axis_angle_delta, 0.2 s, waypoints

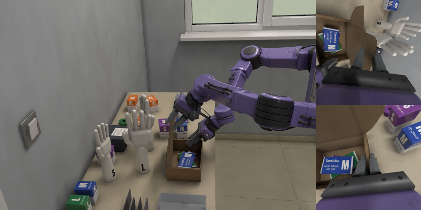R 600 -101 54, 71 0 -70, 0 -100 1, 13. L 658 34 231, 64 0 -77, 77 0 64, 28. Base. Camera 507 1106 896, 16 -87 -47, -99 -15 -6

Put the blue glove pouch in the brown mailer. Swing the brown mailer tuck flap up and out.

right position: 0.3 -0.1 -1.0; rotation: -0.09 1.00 0.03 0.5; gripper: 0.9
left position: 0.1 0.0 -1.3; rotation: -0.12 0.99 0.00 1.1; gripper: 0.6
base: 0.0 0.0 0.0
